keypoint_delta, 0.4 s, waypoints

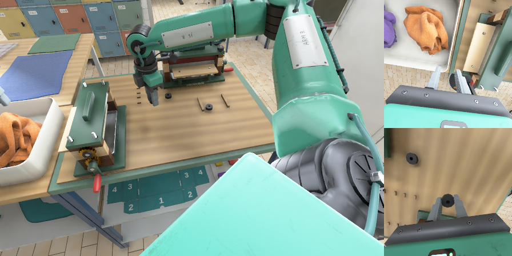R -140 430 534, 0 100 1, 59 1 -81, 28. L -483 294 358, 0 100 1, 98 0 22, 34. Base. Head -44 47. Camera 534, 0 74 68, 100 0 0

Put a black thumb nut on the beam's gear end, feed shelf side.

R420433398515501475484501521 L500500500 B500500500
